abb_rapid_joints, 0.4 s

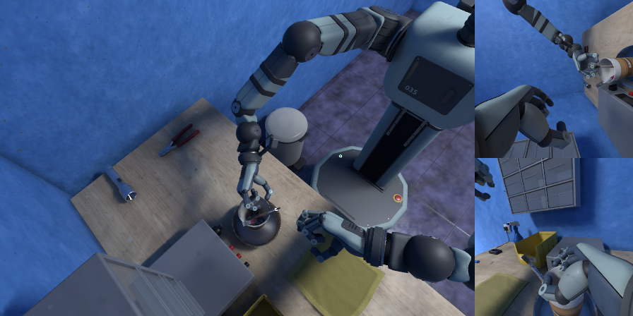R joints 116 10 -12 77 -62 11 22, 638 -116 159, 5 85 -52, 99 2 13, 12, tips 14 22 91, 14 56 92, 6 37 62, -8 34 55. L joints 127 2 -4 58 -63 -7 -70, 674 27 317, 71 -36 -61, 22 93 -29, 21, tips 13 -16 91, 13 -63 92, 6 -37 62, -8 -34 55. Torso joints 767. Camera 810 54 896, -26 -39 -88, -72 69 -9
T_ROB_R: MoveAbsJ [115.6,10.2,-11.9,76.7,-61.6,11.4,21.5], vmax, fine, tool0;
T_ROB_R: g_MoveTo 11.7;
T_ROB_R: Set_thumb [14.5,22.2,90.8];
T_ROB_R: Set_index [14.5,56.2,91.8];
T_ROB_R: Set_middle [5.6,36.7,62.2];
T_ROB_R: Set_ring [-8.3,34.0,55.3];
T_ROB_L: MoveAbsJ [127.2,2.2,-3.8,58.2,-63.0,-7.4,-70.2], vmax, fine, tool0;
T_ROB_L: g_MoveTo 21.2;
T_ROB_L: Set_thumb [13.4,-15.9,90.7];
T_ROB_L: Set_index [13.5,-62.8,91.9];
T_ROB_L: Set_middle [5.5,-36.7,62.4];
T_ROB_L: Set_ring [-8.3,-34.0,55.2];
Set_torso [766.6];

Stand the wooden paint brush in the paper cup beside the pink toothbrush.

T_ROB_R: MoveAbsJ [124.3,11.5,-17.0,80.9,-61.4,9.4,25.9], vmax, fine, tool0;
T_ROB_R: g_MoveTo 24.3;
T_ROB_R: Set_thumb [12.9,12.1,90.8];
T_ROB_R: Set_index [12.9,66.3,91.4];
T_ROB_R: Set_middle [5.7,36.9,62.0];
T_ROB_R: Set_ring [-8.3,34.0,54.9];
T_ROB_L: MoveAbsJ [127.2,2.2,-3.8,58.4,-63.0,-7.3,-70.4], vmax, fine, tool0;
T_ROB_L: g_MoveTo 21.8;
T_ROB_L: Set_thumb [13.5,-16.2,91.2];
T_ROB_L: Set_index [13.6,-62.3,91.6];
T_ROB_L: Set_middle [5.5,-36.7,62.2];
T_ROB_L: Set_ring [-8.3,-33.6,54.8];
